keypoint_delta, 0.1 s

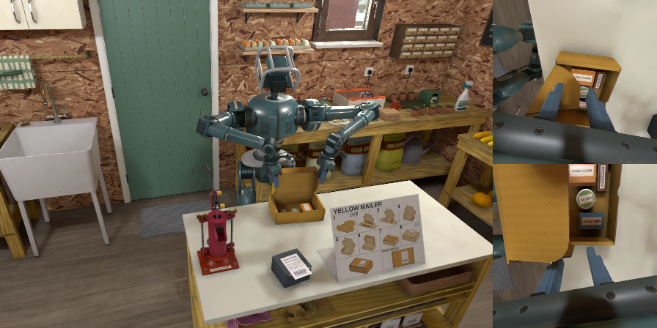R 163 906 1402, 18 98 7, 38 0 -93, 36. L 395 906 1453, -18 98 0, 5 1 -100, 36. Base. Camera 1090, 2 50 87, 100 -3 0

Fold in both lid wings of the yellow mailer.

R525499505473505491455505476 L474500493552504508533505496
